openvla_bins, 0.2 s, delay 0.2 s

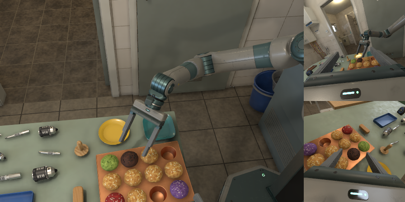R -70 170 1076, -42 90 14, -82 -44 35, 96. L 60 275 734, -40 -66 64, 90 -16 40, 128. Camera 1899, 2 -64 -77

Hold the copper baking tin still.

136 106 120 128 128 129 254 128 128 128 128 128 128 255
